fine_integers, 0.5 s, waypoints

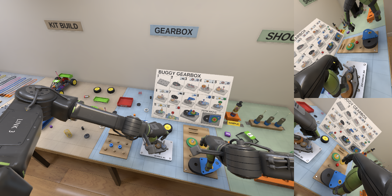R 390 -164 117, -1 0 -100, 100 1 -1, 84, tips 15 -3 125, 24 96 125, 6 97 125, -10 40 66, -21 39 60. L 442 31 64, 5 -6 -100, -69 72 -8, 10, tips 17 -29 106, 18 -65 108, 6 -43 74, -10 -40 66, -21 -39 60. Base. Camera 106 17 627, 74 16 -65, 21 -98 0
39029,-16386,11732,-22121,-22259,71,8425,1479,-280,12454,2389,9631,12514,639,9658,12541,-960,3994,6583,-2119,3887,5983,44229,3119,6398,-11600,28959,-1194,1001,1720,-2942,10598,1813,-6539,10818,638,-4347,7387,-983,-4034,6610,-2111,-3870,5993,0,0,0

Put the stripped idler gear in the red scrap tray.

39033,-16392,11730,-22123,-22258,76,8429,1516,-260,12456,2386,9662,12514,641,9663,12541,-965,3938,6541,-2096,3885,5986,44210,3131,5300,-11611,28964,-1256,674,1720,-3142,10598,1813,-6239,10718,640,-4380,7349,-989,-4046,6546,-2111,-3870,5893,-3,-3,-3
